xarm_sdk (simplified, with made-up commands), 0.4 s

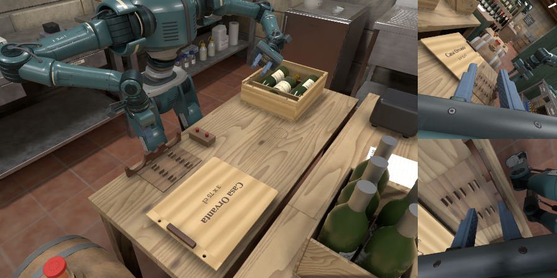R 252 -320 938, 0 10 -99, -96 26 2, 32. L 420 81 1086, 23 -96 -15, -82 -28 51, 32. Base. Camera 886 -762 1537, -49 60 -63, 77 64 0
right.set_servo_cartesian([251.5, -319.7, 938.1, 178.6, 5.6, -105.4])
right.set_gripper_position(246)
left.set_servo_cartesian([420.4, 81.0, 1085.9, 106.4, -58.0, -0.4])
left.set_gripper_position(246)
base.move(0.0, 0.0, 0.0)

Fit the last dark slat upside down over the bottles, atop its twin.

right.set_servo_cartesian([240.7, -316.4, 917.6, 179.9, 6.2, -90.2])
left.set_servo_cartesian([420.4, 81.0, 1085.7, 106.5, -58.0, -0.6])
